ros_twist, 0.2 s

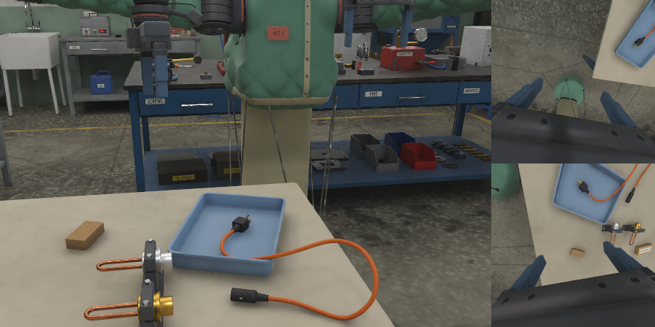R 732 -369 1125, 16 0 -99, 94 32 15, 110. L 635 92 1204, 0 0 -100, 0 -100 0, 110. Camera 1609 -268 1299, -93 8 -35, 8 100 0

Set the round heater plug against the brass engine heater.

right_twist: {linear: {x: 0.173, y: 0.088, z: -0.062}, angular: {x: 0.15, y: -0.17, z: -1.56}}
right_gripper: {position: 0.110}
left_twist: {linear: {x: 0.000, y: -0.001, z: 0.000}, angular: {x: 0.00, y: 0.00, z: 0.00}}
left_gripper: {position: 0.110}
